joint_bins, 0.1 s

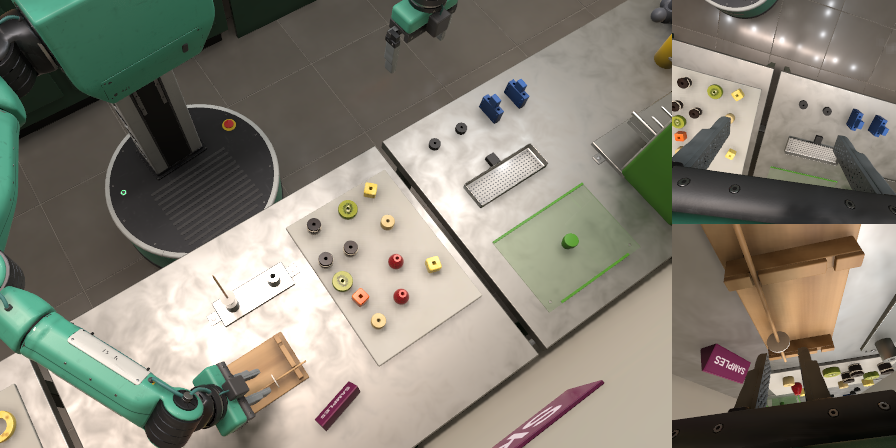R joints 86 33 -98 54 -50 66 105, 777 -214 853, 6 62 -79, -100 9 0, 30. L joints 139 58 -120 103 116 -97 40, 522 359 1123, 0 0 -100, 0 100 0, 110. Torso joints 554. Base. Camera 956 -197 1936, -29 26 -92, 63 78 2

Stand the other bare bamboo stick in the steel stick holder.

128 128 128 127 128 128 128 69 128 128 128 128 128 128 128 255 128 128 128 128
